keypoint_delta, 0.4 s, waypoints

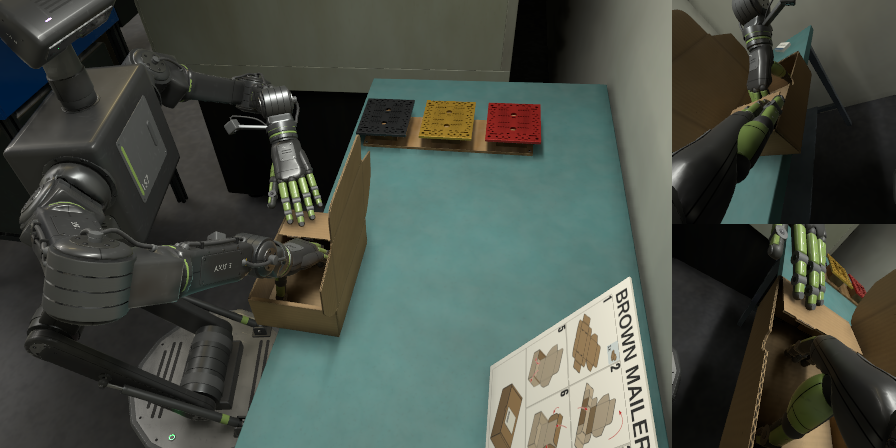R -164 825 695, 2 100 2, 50 -2 86, 96, tips 17 -10 123, 21 106 124, 4 105 125, -13 107 122, -28 105 102. L -188 788 879, 1 98 -19, -24 19 95, 30, tips 55 -104 74, 27 -144 97, 6 -154 101, -18 -145 97, -40 -120 88. Base. Camera 1690, -8 69 72, 99 11 0

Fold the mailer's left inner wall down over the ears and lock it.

R492455482498499505500499494t498498501i500500500m500498501r500501499l501500500 L511501498491499494490501503t500500500i500500500m498503503r500500500l499497496 B500500500
